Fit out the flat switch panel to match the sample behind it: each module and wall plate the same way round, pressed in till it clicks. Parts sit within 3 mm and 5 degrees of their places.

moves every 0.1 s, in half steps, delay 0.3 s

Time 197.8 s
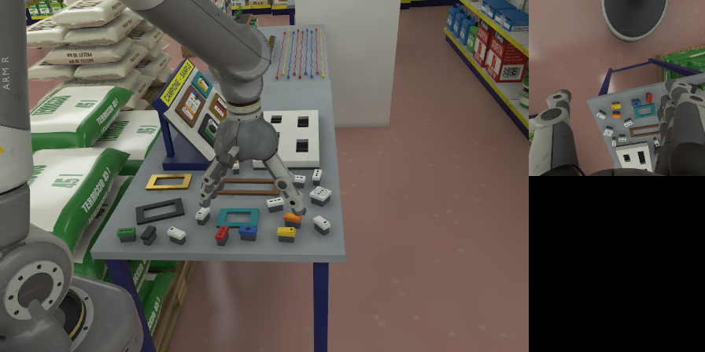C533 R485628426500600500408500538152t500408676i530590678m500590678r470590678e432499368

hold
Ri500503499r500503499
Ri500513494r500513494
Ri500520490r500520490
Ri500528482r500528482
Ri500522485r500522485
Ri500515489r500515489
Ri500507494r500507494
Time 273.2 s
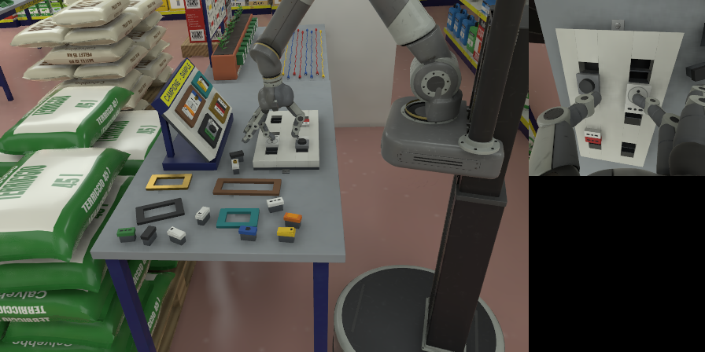C533 R503676579512599499401512510053t500461676i530622660m500538678r470624657e550533544

hold
Ri500503497m500503502
Rm500504502
R504510499
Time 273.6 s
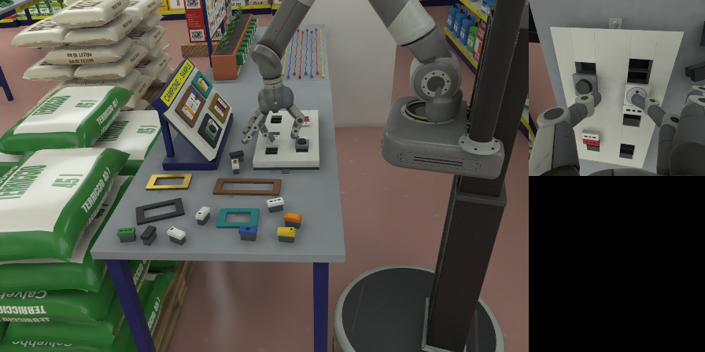C533 R503677579511599499401511510051t500461676i530622659m500535677r470625657e549534545

R504496499m500505503
R504480499
R500454489
R497434472500500500500m500499499
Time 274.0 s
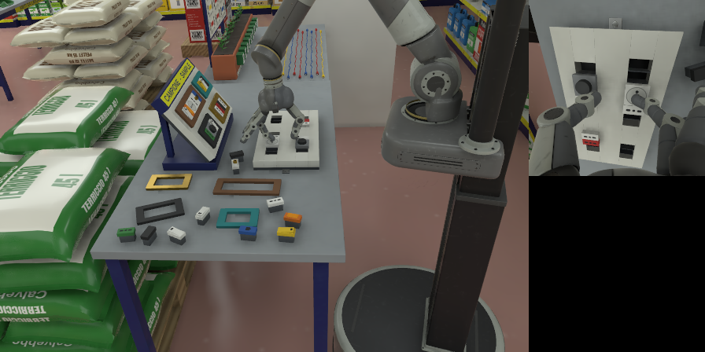C533 R503677579510599499401511510052t500461676i530625656m500536677r470625657e549534545

R494444435500500503500m500497499
R490468400500500506500
R485486384501498504500
R487496388501500504500
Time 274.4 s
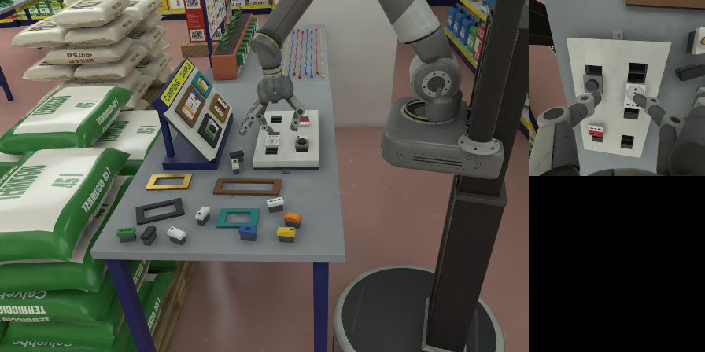C533 R503666575510599499401510510055t500461676i530625656m500539679r470625657e555529541

R490500414
R493500439499500501500
R497500469
hold
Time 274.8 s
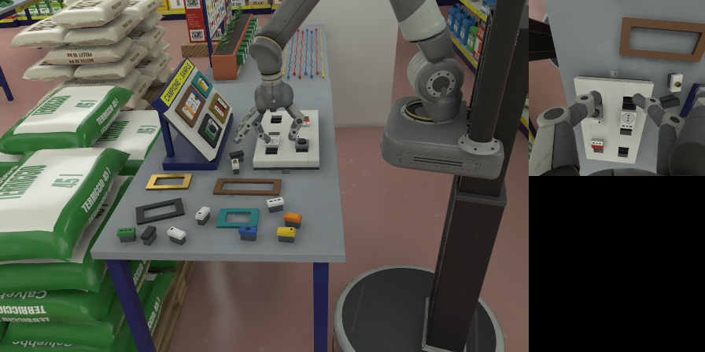C533 R500664550506600500401506510054t500461676i530625656m500538678r470625657e562525532

hold
hold
E498501
E481505
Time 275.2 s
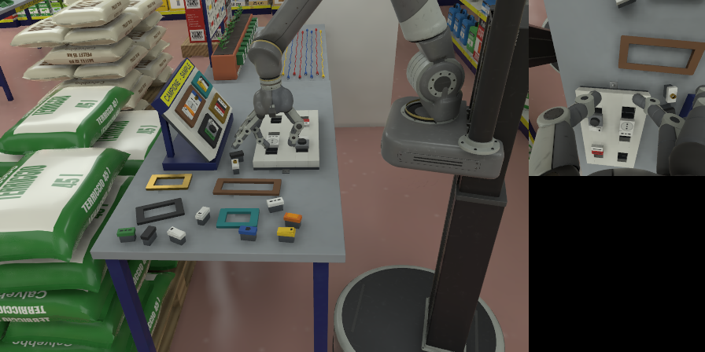C533 R499664544506600500401506510054t500461676i530625656m500538678r470625657e563524529

E453514
E424522
E411526
E418524
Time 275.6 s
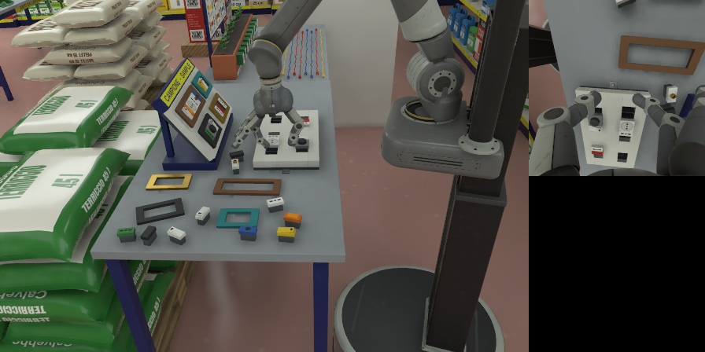C533 R499664544506600500401506510054t500461676i530625656m500538678r470625657e563524530

E445516
hold
hold
hold
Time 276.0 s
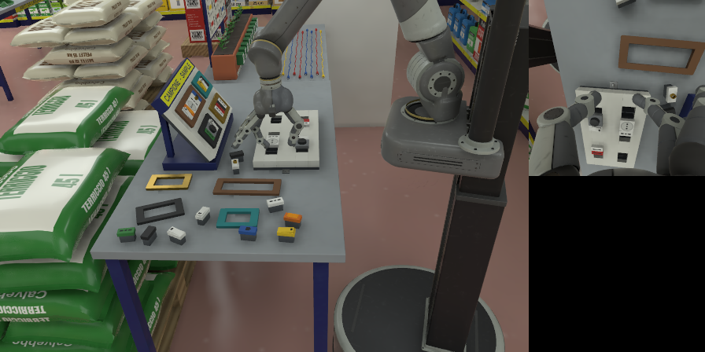C533 R499664544506600500401506510054t500461676i530625656m500538678r470625657e563524530

hold
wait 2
B501500501
B508500507
B523500517
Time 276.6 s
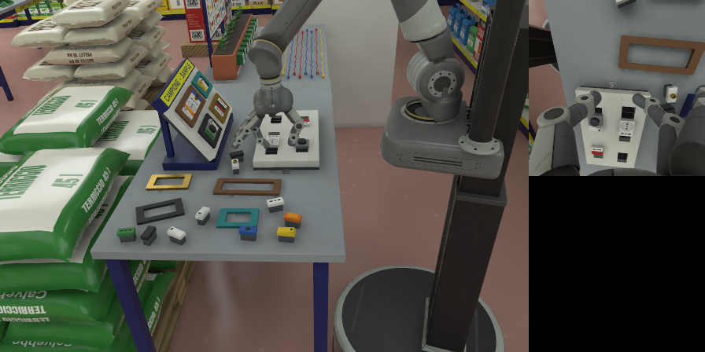C533 R499664544506600500401506510054t500461676i530625656m500538678r470625657e563524530

B537501526
R492504499 B544501531
B542501530
B533501524
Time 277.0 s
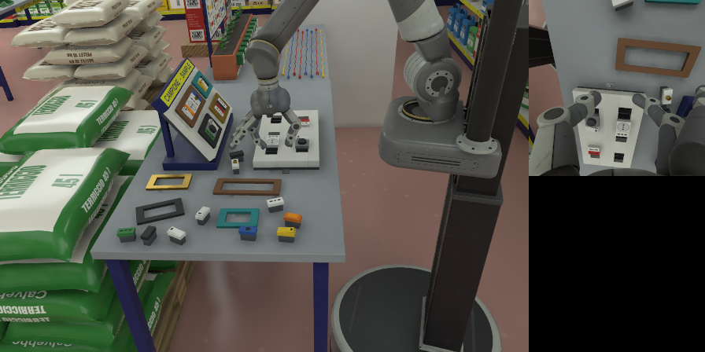C533 R495663543506600500400506507053t500461676i530625656m500538678r470625657e559524530

B517500513
R504498502 B504500508
B498500518
B498500534
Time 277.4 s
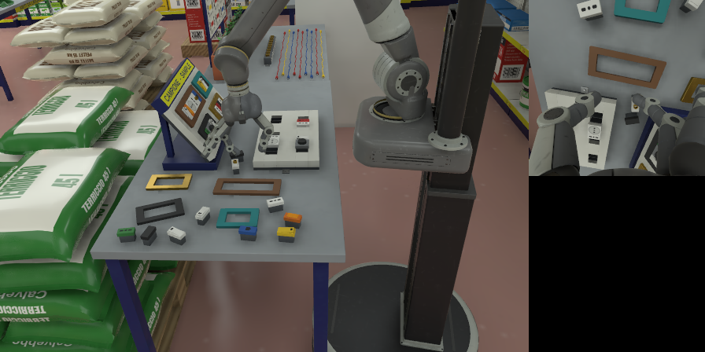C533 R476664537506600500400506498053t500461676i530625656m500538678r470625657e541524530

R499502497 B498500549
R499500497500498500500 B497500559
B496500566
B496500567
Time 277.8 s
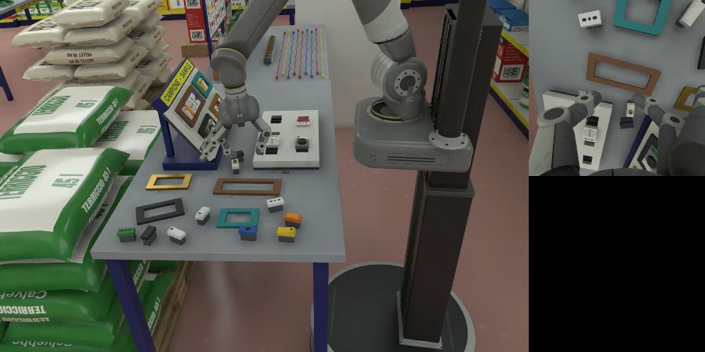C533 R475664531506600501400506493053t500461676i530625656m500538678r470625657e541524527

B497500564
B497500557
B498500545
B498500531
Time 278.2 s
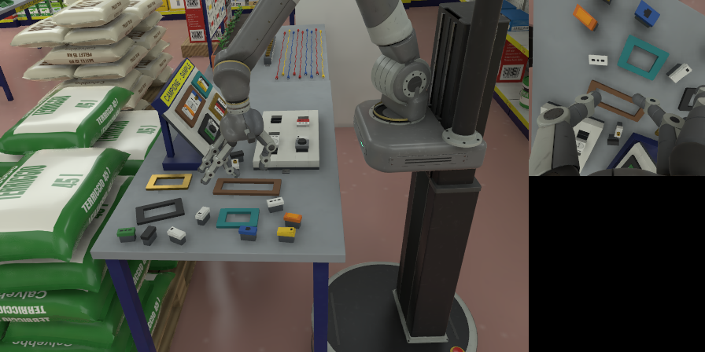C533 R479663507506600502404506473053t500461676i530625656m500538678r470625657e543524517

B499500515
R498500504
hold
hold
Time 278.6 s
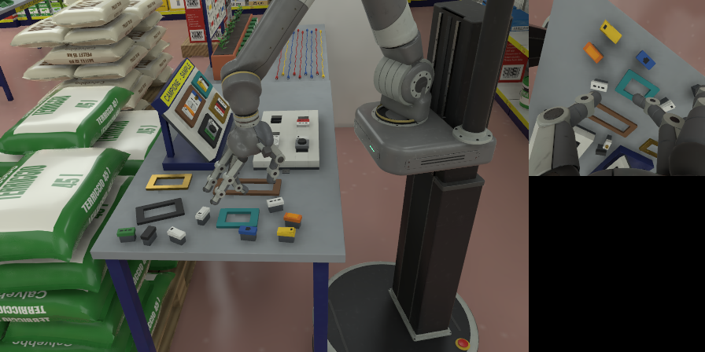C533 R484664490505600503409506459053t500461676i530625656m500538678r470625657e547524509

R501500499500502500500
hold
hold
R471500494500506500500
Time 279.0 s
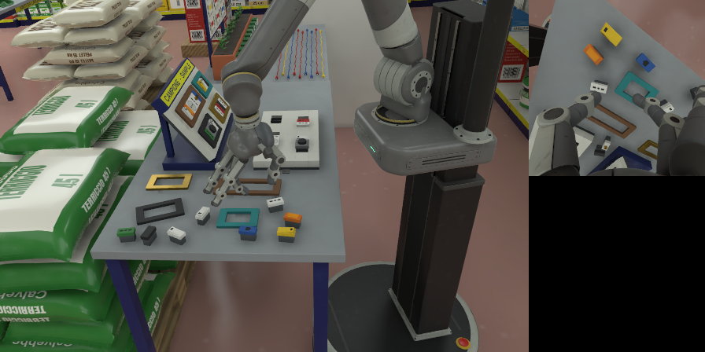C533 R484664490506600503409506458053t500461676i530625656m500538678r470625657e547524509

R440500490500518500500
R420502486500540500500
R416500484499562501500
R419498484499570501500
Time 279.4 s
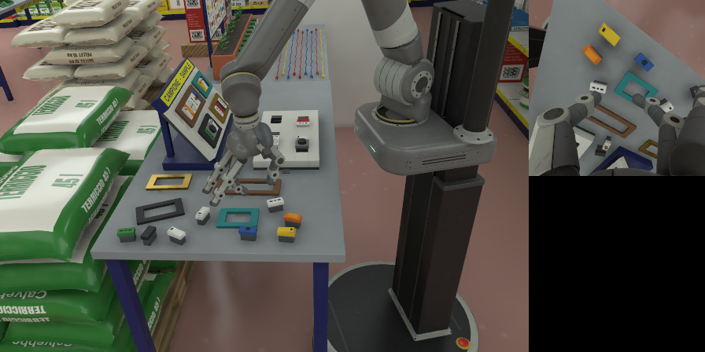C533 R482663489505600503408506461053t500461676i530625656m500538678r470625657e545525508

R423500486500570503500
R426502486500570503500
R429500486500572503500
R433500488500570503500
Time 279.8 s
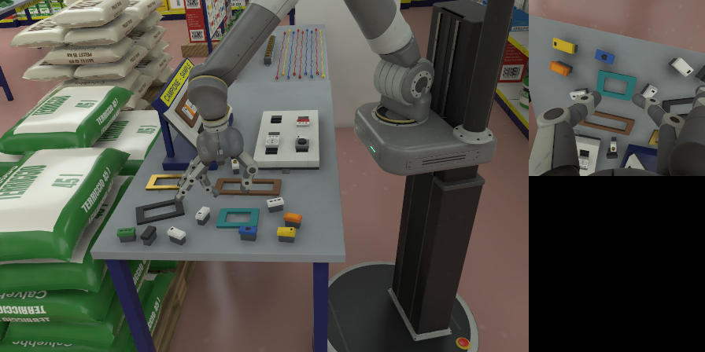C533 R464663486506600500400506502053t500461676i530625656m500538678r470625657e534532502

R433500488500570503500
R433500488500570503500
R433500488501570501500
R431500486501570501500
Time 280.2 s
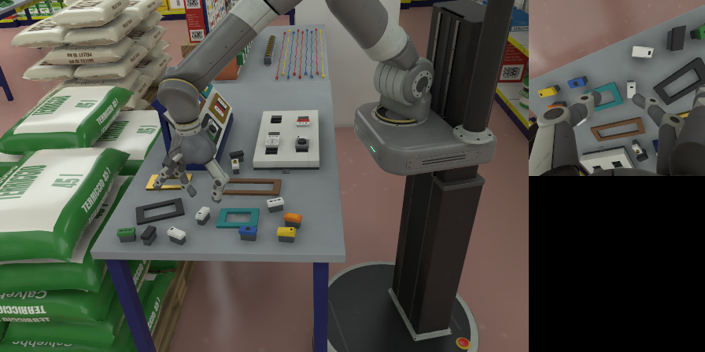C533 R448664483505600498417505555053t500461676i530625656m500538678r470625657e526540496

R430502488500570503500
R427504488500570503500
R426510486500570503500
R427528485501570501500
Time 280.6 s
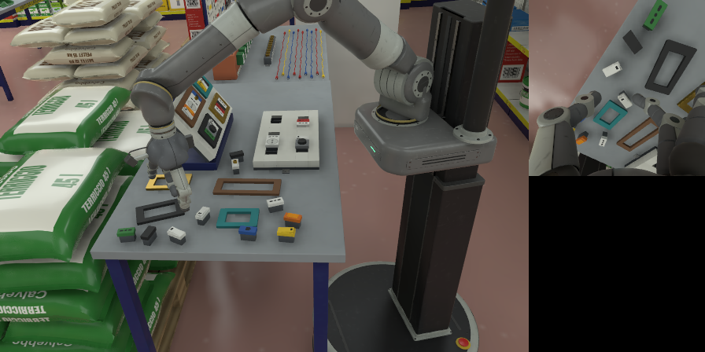C533 R432664480503600497458504591053t500461676i530625656m500538678r470625657e518550489

R435544488501564501500
R461552495500540503500
R487550501500516503500
R500528503
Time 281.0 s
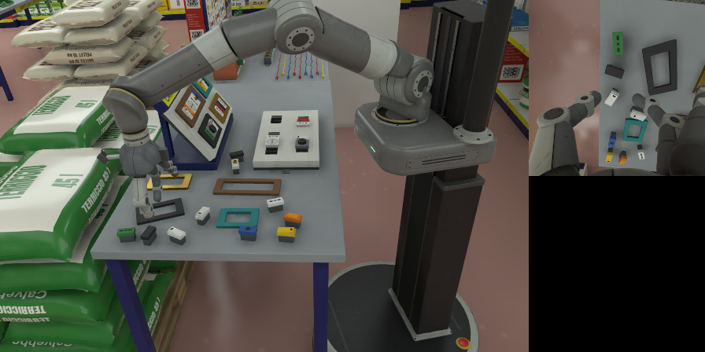C533 R416667477501600497512503599053t500461676i530625656m500538678r470625657e509566484

R500508500
R500500500499500501500
hold
hold
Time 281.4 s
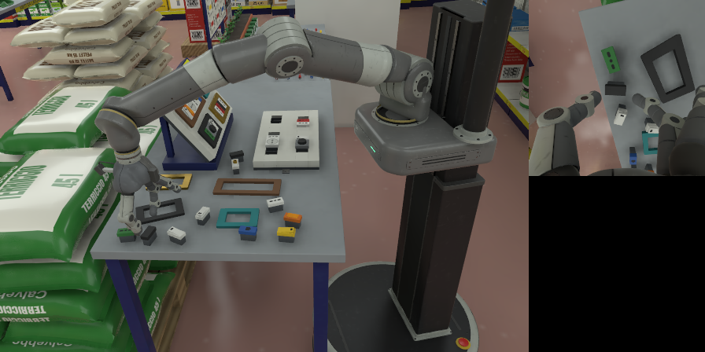C533 R411676476500600497531503595053t500461676i530625656m500538678r470625657e504575483

hold
R501514499
R502530496500498500500
R502536496
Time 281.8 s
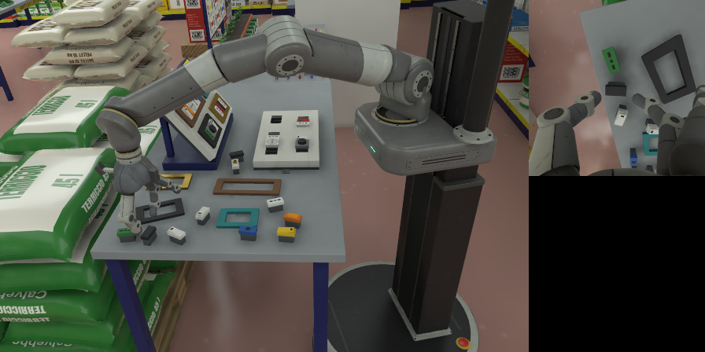C533 R411676476499600497532504595053t500461676i530625656m500538678r470625657e504574483

R501532499t500504500m500495499
R500522500t500505500
R500516500m500495500
Rt500505500m500496500
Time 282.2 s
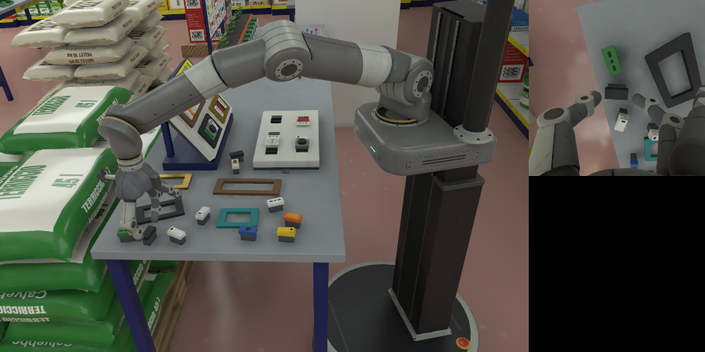C533 R411682475499600497531503595053t500461676i530625656m500538678r470625657e504577483

Rt500505500m500496500
Rt500505500m500495500
Rt500502500i500499501m500495499r500499501
Rt500508498i500493506m500485496r500494505
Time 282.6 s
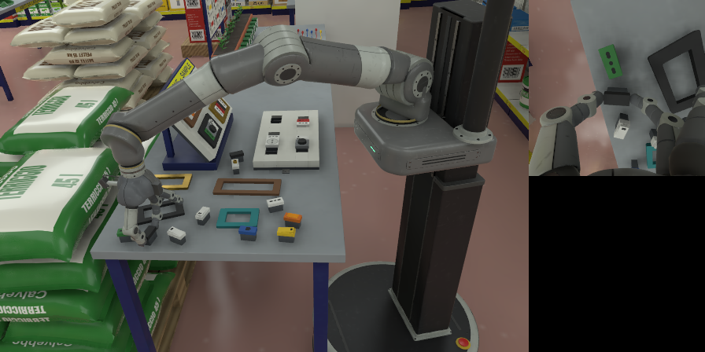C533 R411686475499600497531503595044t500465676i530625656m500532678r470625657e503579482

Rt500513495m500477492r500493506
R500494500t500515495i500493506m500476492r500493506
R501468501500498500500t500516495i500492506m500476492r500492506
R505442506500494500500i500492506r500492506
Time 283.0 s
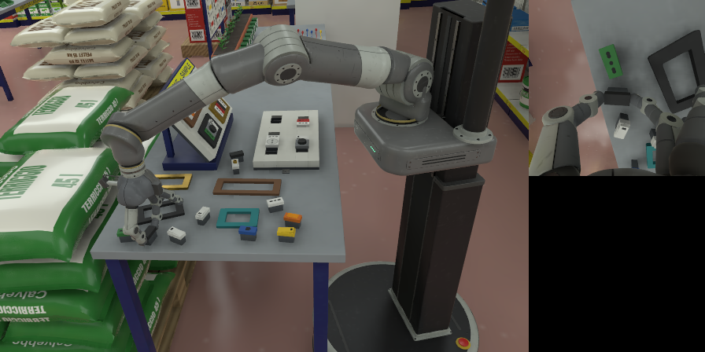C533 R411685475499600497531504595041t500467676i530624658m500531678r470624658e503579482

R528430528500486500500i500492506r500492506
R552436552500478497500i500492505r500492505
R573458572500474497500i500492505r500492505
R582482582502472496500i500492505r500493504
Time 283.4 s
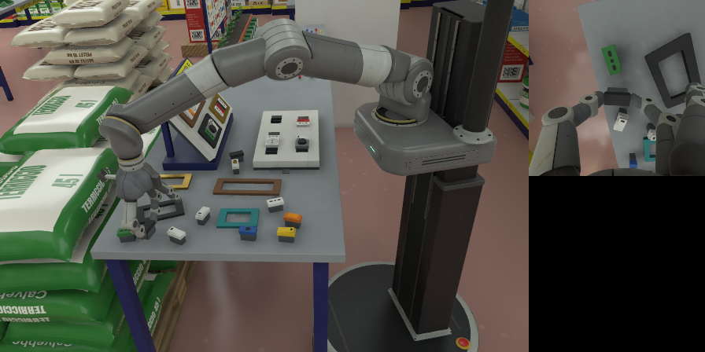C533 R411679476499600497529504596039t500468675i530614666m500530678r470614666e505574483

R585494585502470496500i500492504r500492504e540434526
R585498585503470497500e538440530
R585500585503468497500i500496502r500494503
R585500585503466495500i500495502r500495502
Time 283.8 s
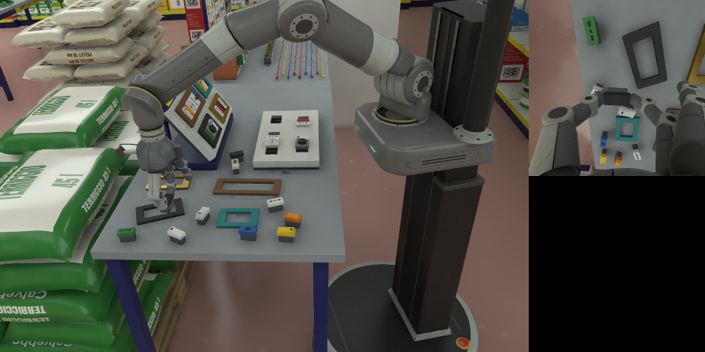C533 R426669490500600496510504599039t500468675i530605672m500530678r470605672e514555488

R583500584503466495500
R585500582502466496500
R586500584503464497500
R585498585503464497500
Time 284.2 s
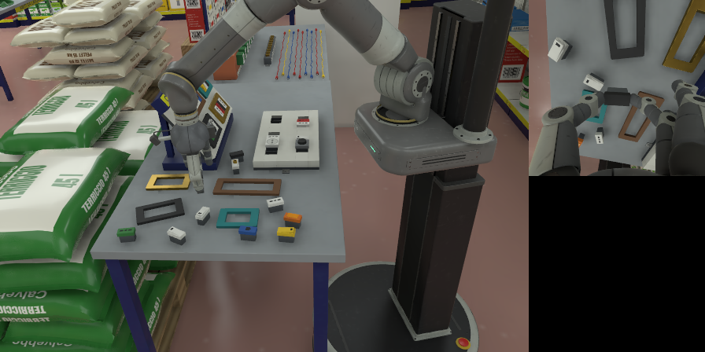C533 R445669509502600498485502599039t500468675i530598675m500530678r470598675e523542497

R582500588504464496500
R577500589504464496500
R574500592503464497500
R570500596503464497500
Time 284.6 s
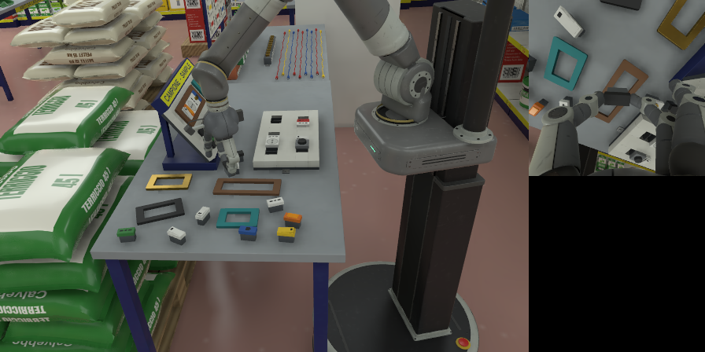C533 R464669528504600500458501591039t500468675i530595676m500530678r470595676e531532508

R567500598503466497500
R563500600503466497500
R560500602504466499500
R560500602504466499500
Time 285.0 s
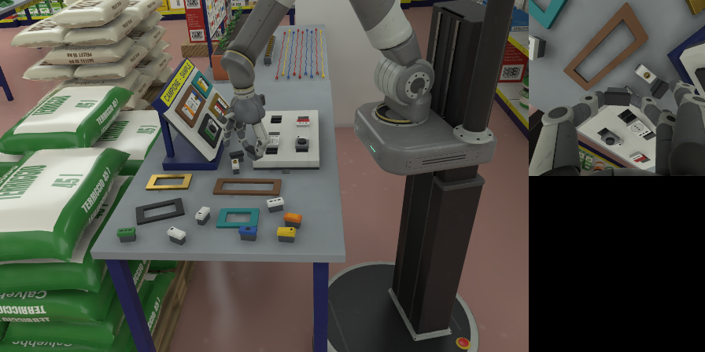C533 R479669546504600503437500577039t500468675i530595676m500530678r470595676e539527519

R560498602504466499500
R560498602504466499500
R560500602504468499500
R558500604504470499500
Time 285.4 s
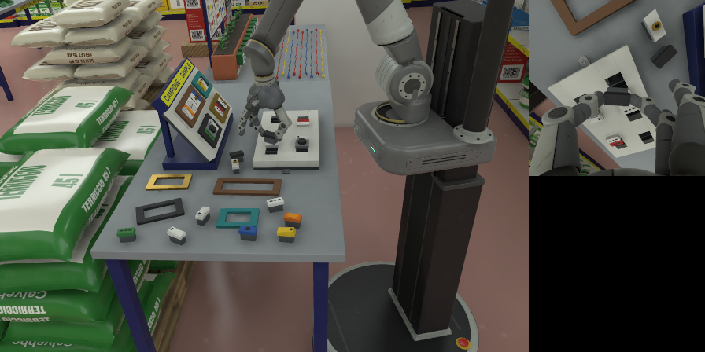C533 R495669572503600507416499555039t500468675i530595676m500530678r470595676e543524529

R558500604503472500500
R560502602503474500500
R558506601503474500500
R553510592503478500500
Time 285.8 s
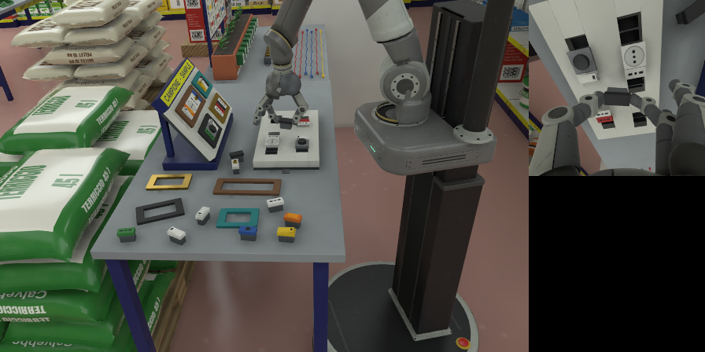C533 R508669595501600510405498532039t500468675i530595676m500530678r470595676e547524540

R538524563503486500500
R519532534
R505522512
hold
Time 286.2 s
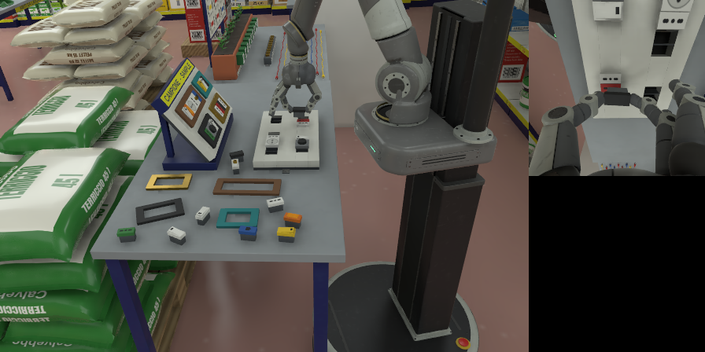C533 R521670617499599511401498513039t500468675i530595676m500530678r470595676e549526553

hold
hold
R500500500
hold
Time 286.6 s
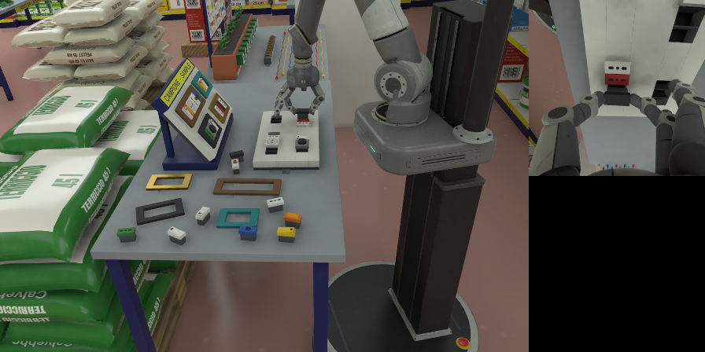C533 R524675622499599511401498510039t500468675i530595676m500530678r470595676e547528558

hold
R502506496500500503500
R502512493501500504500
R503512492
R503508492499500501500
